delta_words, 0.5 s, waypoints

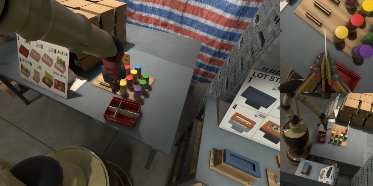R -104 489 446, -8 96 25, 96 0 29, 2. Base. Camera 632, 3 76 65, 100 -4 0

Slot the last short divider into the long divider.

R right 54 down 19 near 103 cw 31 close 2 B500500500
